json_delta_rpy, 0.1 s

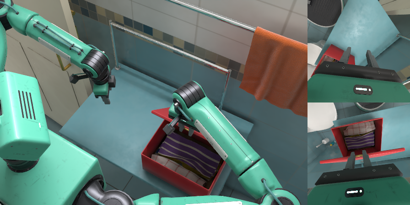R 457 -251 334, 7 0 -100, -2 100 0, 24. L 466 90 280, 14 1 -99, 86 50 12, 50. Base. Camera -87 -480 1328, 48 31 -82, 53 -85 -1

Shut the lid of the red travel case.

{"right": {"position": {"x": -1.6, "y": 0.2, "z": -1.5}, "grip": 0.14}}
